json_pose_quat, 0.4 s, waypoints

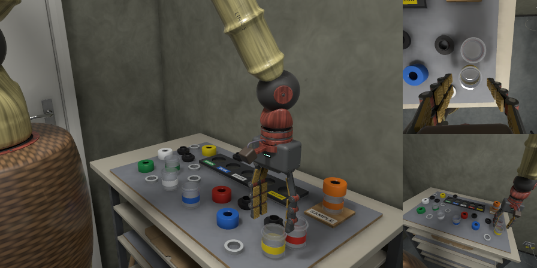R 494 -348 958, 0 -1 -100, 0 -100 1, 72. Base. Camera -14 -751 1360, 58 75 -31, 78 -62 -3
{"arm": {"position": [0.494, -0.348, 0.958], "rotation": [0.003, 1.000, -0.001, 0.002], "gripper": 0.072}, "base": [0.000, 0.000, 0.000]}

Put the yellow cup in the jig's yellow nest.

{"arm": {"position": [0.495, -0.350, 0.921], "rotation": [0.003, 1.000, -0.001, 0.004], "gripper": 0.052}}
